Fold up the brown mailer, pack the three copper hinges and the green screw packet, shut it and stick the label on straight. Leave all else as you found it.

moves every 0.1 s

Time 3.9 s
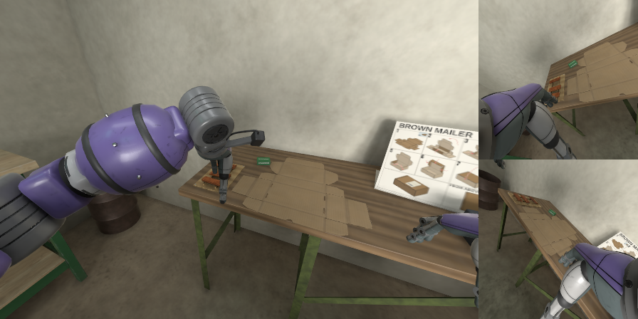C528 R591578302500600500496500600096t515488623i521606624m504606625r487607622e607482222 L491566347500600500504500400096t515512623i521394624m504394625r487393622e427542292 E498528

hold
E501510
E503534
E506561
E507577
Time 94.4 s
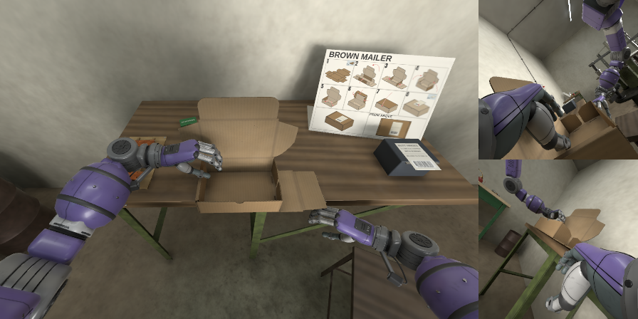C548 R564643309447579532433438542057t515511624i521583625m504583625r487584621e602586222 L484598331571571506430571495043t514491625i521433625m504434625r487433622e416587260 E500548

L515487498499501515500t501506499i500487500m500486500r500489500
L513495500498501516500t500499499i500484500m500484500r500488500
L512498500498501517500t499500500i500483500m500483500r500485500
L511500500499502517500t500507500i500483500m500483500r500483500
L510503500500502517500t500508500i500488500r500485500
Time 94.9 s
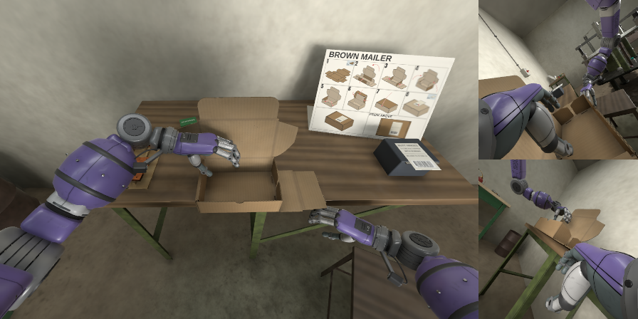C548 R564643309448579532433438542057t515511624i521583625m504583625r487584621e602586222 L489597331546589502411546495076t515499624i521408626m504408625r487410622e413580268 E500548

L509507500500502517500
L508511500499502517500
L507517501499501517500
L505522501500501517500
L504527500500500517500
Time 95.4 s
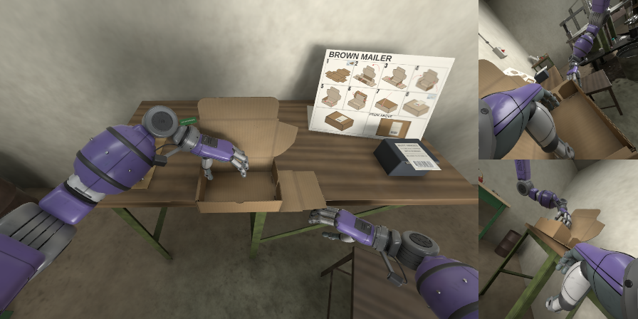C548 R564643309448579532433438542057t515511624i521583625m504583625r487584621e602586222 L492606332516599501401516497083t515502624i521404625m504405625r487404622e417575275 E500548

L503530500500500516500
L502533499500500512500
L501534500500500508500
L501527499
R500497500 L501517500
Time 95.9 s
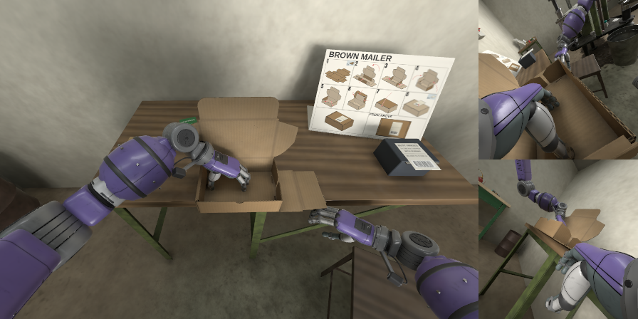C548 R564643309447579532433438542057t515511624i521583625m504583625r487584621e602586222 L492621331500600500400500497083t515502624i521404625m504405625r487404622e422577277 E500548

R499480500500499500500e511488496 L500513500
R497462502500498500500e520480494 L499515499
R492455506500495499500e521478501 L498516499m499498502
R486457511500491499500e517481512 L498516499t500498501i499499500m499497502
R481460517499487499500e512486527 Lm499496502
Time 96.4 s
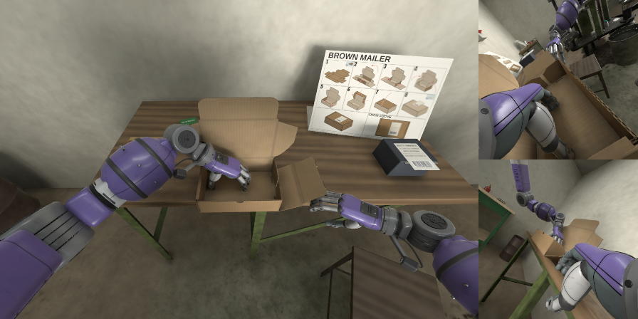C548 R559624312446580527428439535057t515511624i521583625m504582626r487584621e610578224 L493622333501600501400501497084t515504624i521404625m505407624r487404622e422578278 E500548

R476463522499484499500e507491538 Lt500497501
R473467525499483499500 Lm499494502
R471469527499482498500 Lt500496501
R471470529499483498500 Lt500495501m498493502
R473471530499484498500 Lm498492502
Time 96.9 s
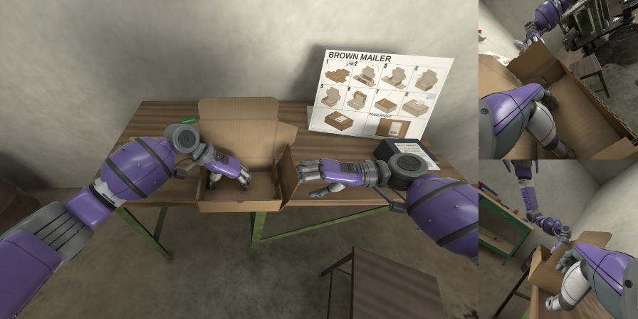C548 R545606324443582508419442512056t515511624i521583625m504582625r487584621e608575247 L493621332501600502400501497084t515504624i521404625m505407625r487404622e422578278 E500548

R475476530500485497500m500502499
R476482527500487496500 Lt500495501m498492502
R475490519500491496500 Lm498491502
R473496512500495495500m500502500
R472505506500499490500 Lt499495500m497490502
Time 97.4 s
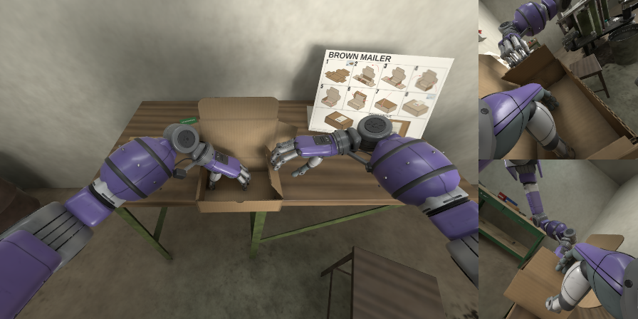C548 R532600333449586498414449497056t515511624i521580625m504583624r487584621e597574268 L493621332501600502400501497083t515503625i521404625m505406625r487404622e422578278 E500548

R473510503500500487500i500504501m500501501
R483509502500500490500 Lt499494500
R493504502i500504501 Lm497489502
Ri500502500 Lm497489501
hold
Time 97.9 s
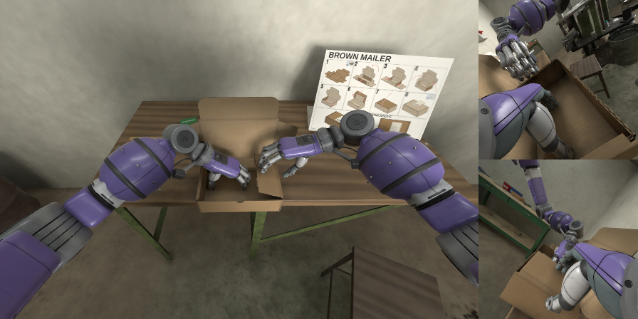C548 R526602333459591498409459497058t515511624i521584626m504583625r487584621e595573271 L492621332502600502400502497083t515503624i521404625m504405625r487404622e422578277 E500548

R500503502e503498499
R496510502501501497500m499500500e501498500 Lt500495501
R493517503501502494500t500502500i500498499m500498500r500498500 Lm496489501
R494521503500502490500t501504500i500499500m500499500
R497522502500501488500t501511499i500496500m500497500r500496500 Lm496488501
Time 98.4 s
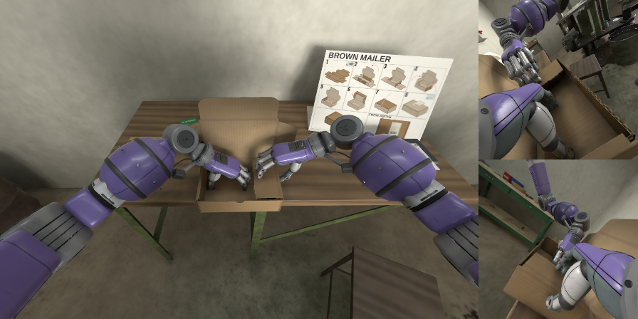C548 R524609333469595500405469499054t515514624i521583625m504582625r487582621e595573272 L492621332502600502400502497083t515502624i521404625m504405625r487404622e422578278 E500548

R499517502500500488500t501520497i500490499m500495499 Lt500495502
R500514502500500490500t501523495i500487498m500493499r500496500
R500511502499500492500t501515497i500492499 Lm497488500
R500511502499500494500t501515498i499492500m500493500r500495500 L499514499t499497501i500498500m498487500r500497500
R500511502500500495500t501515498i499491499m500493499 L499501499
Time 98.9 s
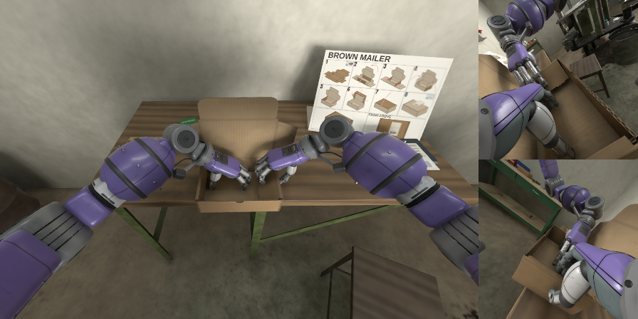C548 R526615334484599500401484499033t516525623i521573625m504574624r487576621e593572274 L492621332501600502400501497087t515502625i521402625m502397625r487402622e422578277 E500548

R500510501500500495500t501517497i500491499m500493499r500495500 L499484499t499498500i500503500m500497500r500502499
R500513500500500491500t501518496i500491498m500494499r500495500 L500465500t500496499i500510500m502509500r500509499
R501515500500500487500t501513497i500489498m500492499r500494500 L499454501t500494499i500511500m503513500r500511500e493481512
R501513499500500490500t500504499i500494499m500496500r500495500 L498453500499501500500t500493499i500510500m502511500r500506500
Rt500500501i500496500m500498501r500498500 L498458501499501500500t500492500i500504500m501511500r500505500
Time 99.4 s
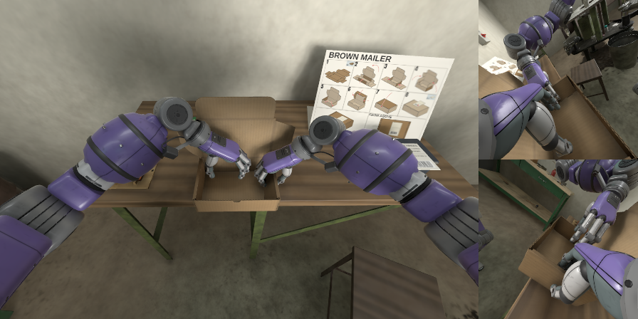C548 R526618334498600502400498499021t516533622i521569624m504569624r487569621e592571276 L492602332500600500400500498068t515493625i521415626m504407626r487412621e420571281 E500548

R503511499t500500501i500499500m500499501 L500473502t500497500i500503500m500511500r500504500
Rt500499501i500500501m500500501 Lt500497500m500505500
R502505499499500499500t500499500i500501500r500501500 Lm500505500r500502500
Rt500498500 Lt501490499i500506499m500503499
Rt500498500 Lt500500499i501500500m500502500
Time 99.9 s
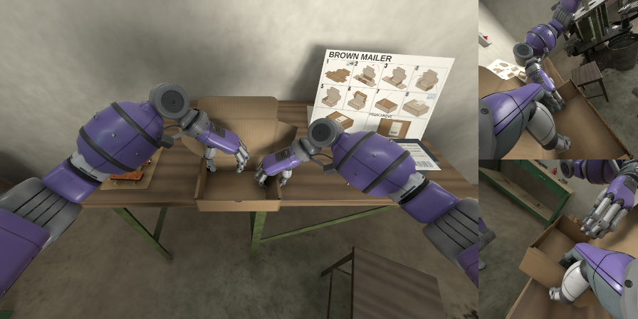C548 R526620333500600501400500499028t515528624i521571625m504571625r487570621e591571276 L492597332500600500400500498052t515485624i521420625m504417625r487416621e419568283 E500548

Rt501498500i500501500m500501500 Lt500502500
Rt500498500
L500501500
Rt500499500m500499500
hold
Rt500499500
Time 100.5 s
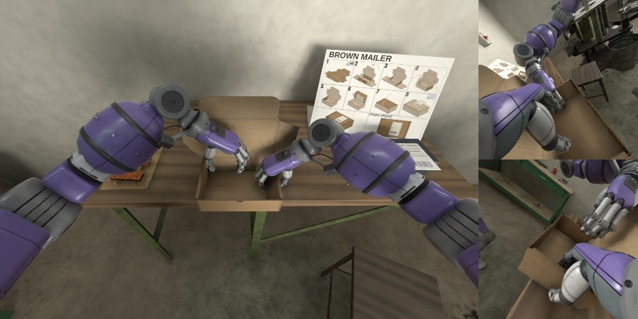C548 R527620333500600500400500499031t515525624i521572625m504572625r487570621e591571276 L492597332500600500400500498058t515490625i521417625m504417626r487416621e419568283 E500548

L500501500
Rt500506499i500497500m500498500 L490501500t500495500i500506500m500506500r500506500
R500500499t501517496i500491499m500495499r501498500 L471502500t500489500i500511500m500512500r500511500
R501500499499499500500t502526492i499485497m500492498r501496499 L460503500t500488500i500512500m500513500r500512500
R502500499t503526491i499485496m500491497 L461505500t500489500i500512500m500513500r500512500
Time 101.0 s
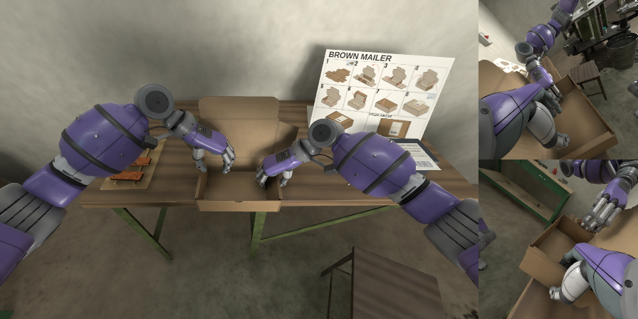C548 R527620333500600500400500498023t516531623i521569625m504569625r488569621e591571276 L482598332500600500400500498038t515481625i521427626m504427626r487426622e413568279 E500548

R503499500t502525491i499484496m500490497r500496499 L471510500t500490500i500513500m500513500r500512500
R504500500i500483495m501489497 L481516500t500490500i500513500m500513500r500512500
R504499500i500483495 L490524500t500489500i500506500m500506500r500505500
R503499500t502523491i500484495m501490497r500497500 L496532501t500499499m500502499r500505500
R502499500 L499537500t501492497i499507498m500504498
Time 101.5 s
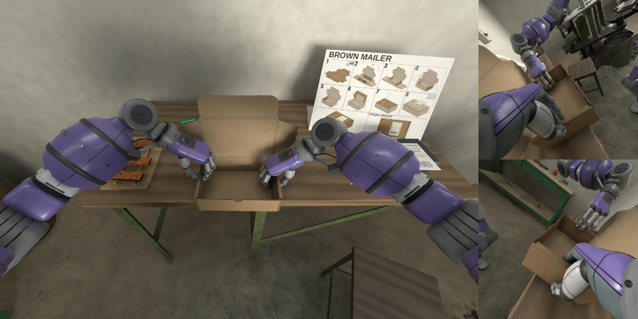C548 R529619333500600500400500498010t516538622i521563624m505563624r488565620e592571275 L472608332500600500400500498010t515467625i521441626m504442626r487440622e409571274 E500548

R500499500i499486495m500492497 L500537500t502484494i499512496m500507497
R499498500t502517493i499487496m500494499r500498500 L500529500t503475491i499516494m500509497r500508500
R499498500i499486496 L500516499t503472489i499515494m500509497
Rt502518492m500494498r500498500 Li499514494r501505498
Rt502519492i499485495m500492497r500498500 Lt503474489i499512494m501507497r501507497
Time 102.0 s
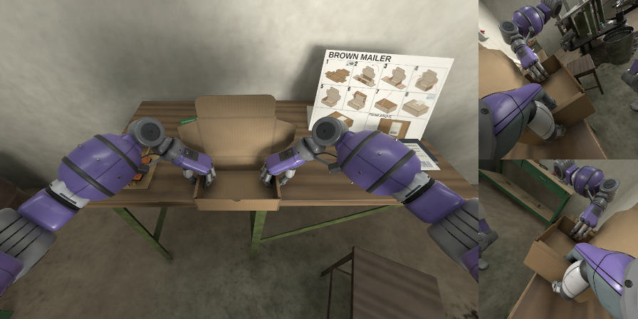C548 R529619333500600500400500498004t515541621i521560624m504560624r488561621e592570276 L472618332501600501400501498004t515465624i521447624m503446624r487445622e411574272 E500548

R500500501 Lt503477491i499510495m501505497r501506497
Lt502481493i499508497m501504498r501504498
Rt503521491i500484494m500492497r500498500 Lt502484494i499507497
L500507499499500501500t502485495i499507498m500504499
Lr500503499
Rm501491496r500497499
R500500502 Lt502485495i500506497
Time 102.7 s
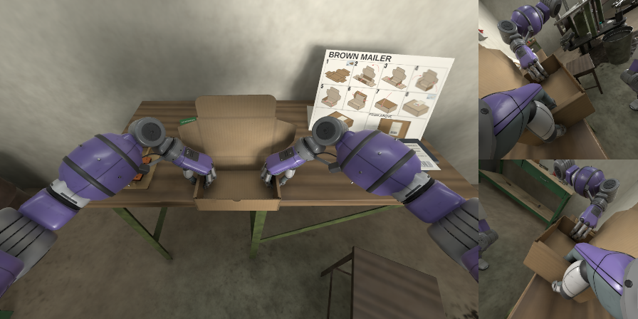C548 R529619333500600500400500498004t515541622i521560625m504560624r488560621e593570276 L473618332500600500400500498004t515466624i521447625m504446625r487445622e411574272 E500548

Lt502486496m500503499
hold
hold
R500501512t502519492i500485494 L499505510t502484495m500504498
R500502523t501516493i500487495m500492496 L499504521
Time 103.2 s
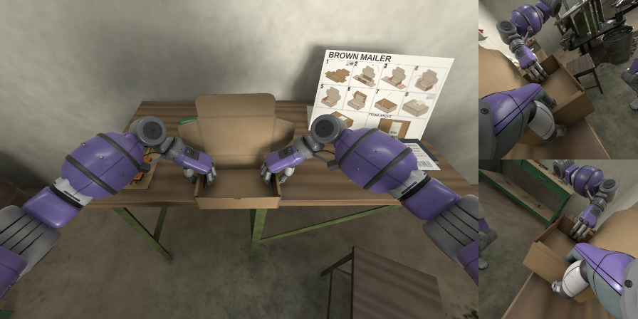C548 R529619336500600500400500498004t515541622i521559625m505560624r488560621e591570277 L473618335500600500400500498005t516466624i521447624m504446624r487446622e412574274 E500548

R500503529t501514495i499488496m500493497r500498500 L499502527500499500500
R500504528500499500500t501513495i499490496 L499502527
R500502522t501512496 L499502522
R500500516t501511496i500491497m500494497 L499502516
R500500509 L499502509500499501500
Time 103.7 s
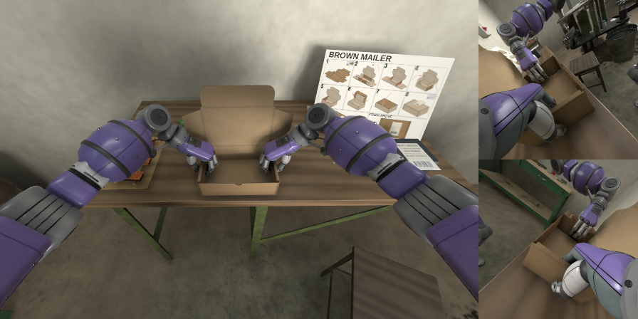C548 R529620347499600499400499497005t515540623i521559625m504559624r487559621e582568285 L473618345500600500400500498004t516465624i521446624m503446625r487446622e419571281 E500548

Rt501511496i499492497
Rt501510496 L499502501500499500500
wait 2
Rt501510497i500493497
hold
R501501499
hold
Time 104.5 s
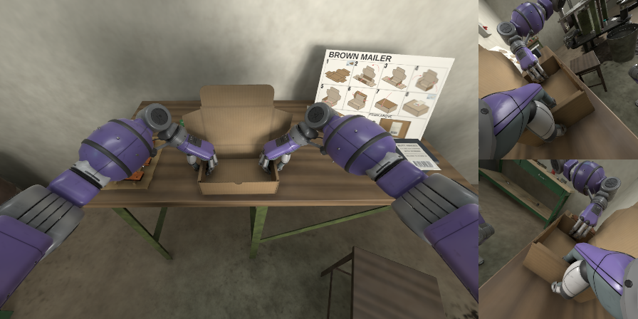C548 R529620348500600500400500497005t515540623i521559624m504559624r487559621e581568285 L473618346500600500400500497005t516465624i521446624m503445625r487445622e420571281 E500548

hold
hold
B501498500
B504493500
Lt500485495i499507498m501505498r501502499 B509486500
R502501501500500500500 B515479500
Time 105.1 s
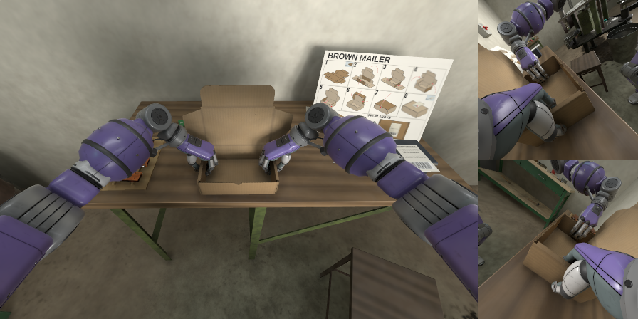C548 R529620348500600500400500497005t515540623i521560624m504559624r487559621e582568286 L473618346500600500400500497005t515465624i521446624m504445625r487445622e420571282 E500548

R502501502 B519473500
B521468500
B522466500
Rt501509497m500493496r500498499 Lt500486495r500502500 B523466500
B522468500
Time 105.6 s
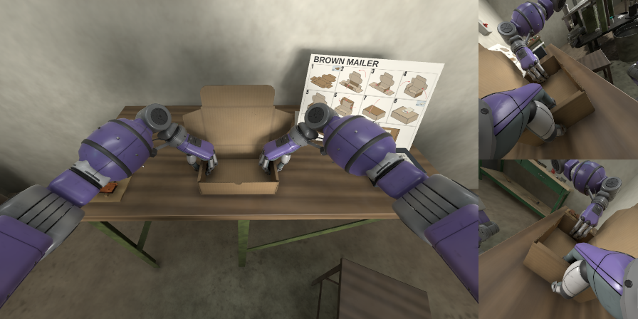C548 R528620348500600500400500496005t515540623i521560624m504559624r487559621e581568285 L472618346500600500400500497005t515465624i521446625m504445625r487445622e419571281 E500548

Lt500487496i499506498 B519471500
B515476500
Lr500503499 B511484500
Lt501488496 B506491500
hold
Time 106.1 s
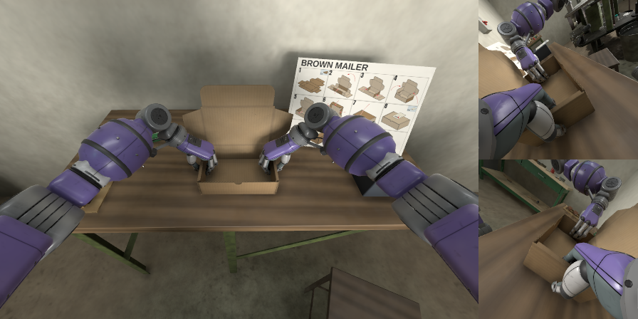C548 R528620347500600500400500496005t515540623i521560624m504559624r487559621e581568285 L472618345500600500400500497005t515466624i520446625m504445625r487445623e419571281 E500548

hold
hold
hold
hold
L500500500500500500500
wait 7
Rt500507498i500495499m501494498 Lt500491497i500505498m500504498r500502500
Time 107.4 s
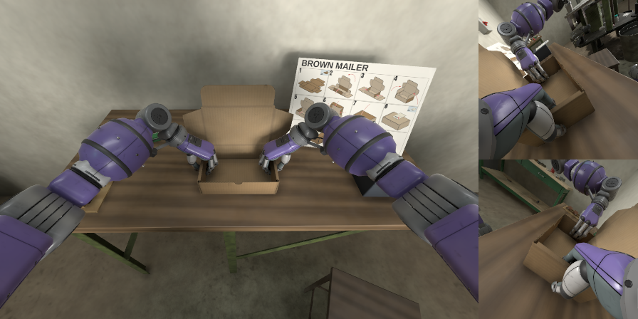C548 R529620347500600500400500496005t515539623i521560625m504559624r487559621e581568285 L473618346500600500400500497005t515466624i520446625m504445625r487445623e420571281 E500548

Rt500502499i500498499m500498499r500499500 Lt500497499i500502499m500501499r500501500
Rt500499500i500501500m500501500r500501500 Lt500501500i500499500m500499500r500499500
Rt500499500i500501500m500501500r500502500 Lt500501500i500498500m500499500
Rt500498500i500502500m500502500r500502500 Lt500502500i500498500m500498500r500498500
Rt500498500i500502500m500502500r500503500 Lt500502500i500498500m500497500r500497500
Rt500498500i500502500m500502500 Lt500505500i500493500m500493500r500493499
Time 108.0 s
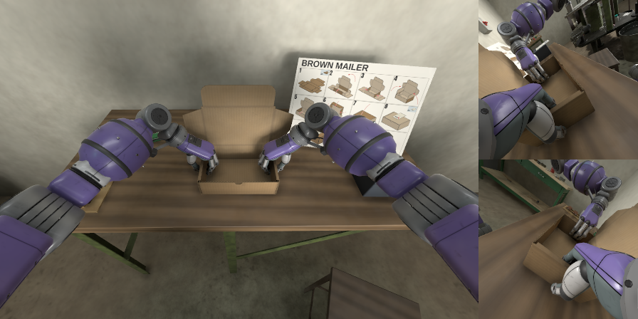C548 R529620348500600500400500497011t515536623i521563625m504562624r487562621e581568285 L473618346500600500400500497012t515469624i520443625m504442625r487442623e420571281 E500548

Lt500506500i500490500m500490500r501489499
Rt500495500r500502500 Lt500504500r501492499
Rt500495500 Lr501495499
R500497500t500495501m500501501 L500497500
R501483500500501504500i500501501 L500481500r500499500
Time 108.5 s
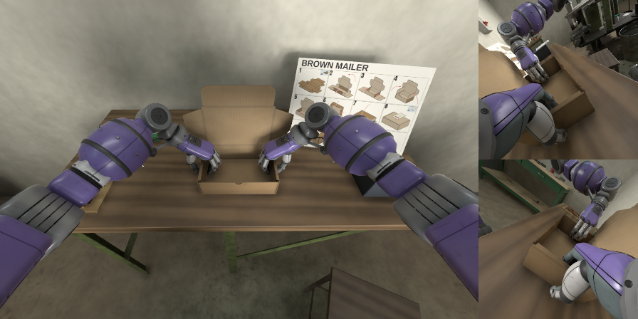C548 R529619347499600500400499497019t514530624i521564625m504564625r487565621e581568285 L473617345500600500400500497026t515474624i521433625m504433625r488432621e420571281 E500548

R501467500500502508500 L500464500
R502459500500502509500 L500454500
R502462500500502509500t501499500 L500458500
R501476500 L500473501
L500491500
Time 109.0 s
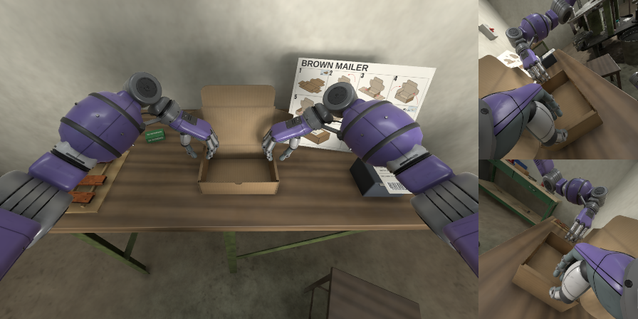C548 R529603347486599500401486500021t515529624i521565626m504564625r487565621e587565284 L473599346500600501400500497026t515474624i521433625m504433625r488432622e417565284 E500548

R500499500
hold
hold
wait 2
Le509511499
Le517518498
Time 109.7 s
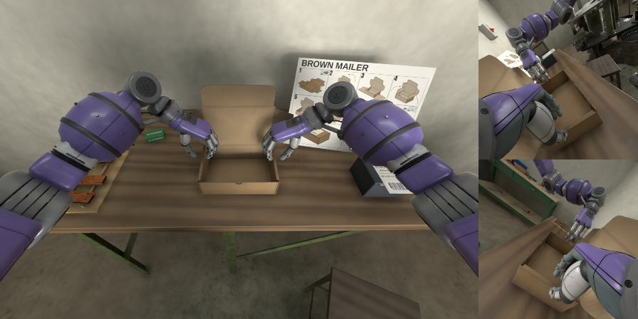C548 R529602347486599500401486500021t515529624i521565626m504564625r487565621e587565284 L473599346500600501400500497026t515474624i521433625m504433625r488432622e418566284 E500548

Le521520497
Le521516498
Le522516499
Le519513499
hold
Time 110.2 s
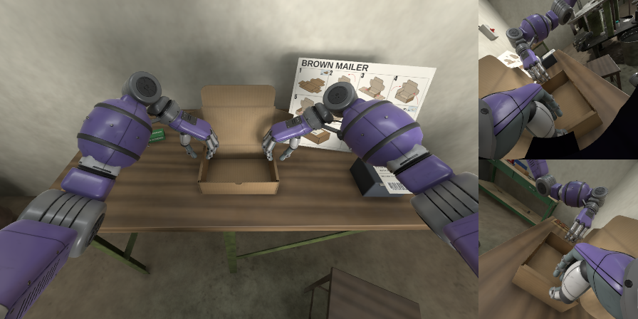C548 R529602347486599500401486500021t515529624i521565626m504564625r487565621e587565284 L473599346501600500400501497026t515474624i521433625m504433625r488432622e429575283 E500548

hold
hold
Li500499501
Lt500503501i500495502m500503499r500501500
Lt500514503i499483503m501515488r500510495
Lt500527501i496472500m501521471r501523478
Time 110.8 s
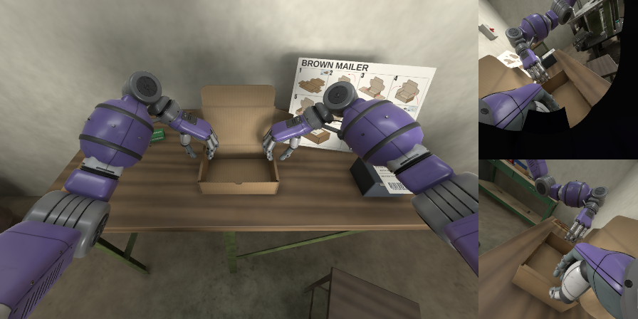C548 R529602347486599500401486500021t515529624i521565626m504564625r487565621e587565284 L473599346500600500400500497032t515479625i520426627m504439621r488435620e429575283 E500548

Lt500532498i495470497m502518460r502527458
Lt500524497i496479496m501507468r504515454
Lm501502480
Lr500500490
Lr500500496
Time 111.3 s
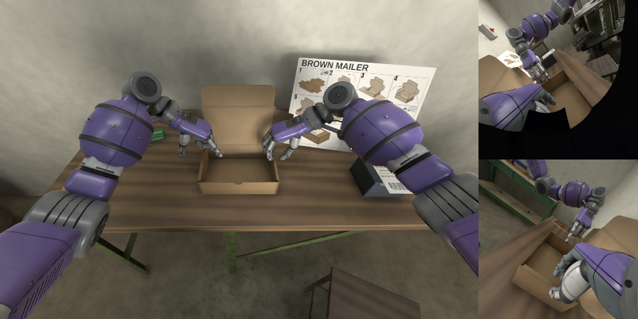C548 R529602347486599500401486500021t515529624i521565626m504564625r487565621e587565284 L473599346500600500400500497070t515511623i515396624m506456576r490460568e429575283 E500548

hold
Lm500500499
hold
R499500500500500501500 L499500500t501494501i500502500
R496498501500500506500 L486499499500494500500t501489501i500507501
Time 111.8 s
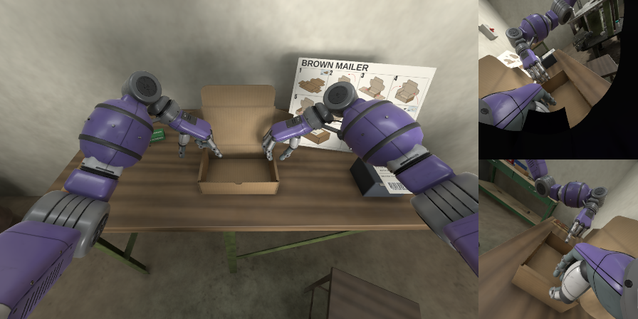C548 R529602347485599500401485500021t515529624i521565626m504564625r487565621e587565284 L472599346500600500400500497065t515508624i515399625m506457574r490460566e429575283 E500548

R493495501500501513500 L470498497500486499500t501486500i500512501
R492493501500502517500 L459497496501482499500t500488496i500508500
R492493501500502517500 L456497495501482499500t500488490i500505498
R493495502501501517500 L459499494500482500500t500488484i500507490
R495496502501501517500 L463501493500483500500t500494489i500510484
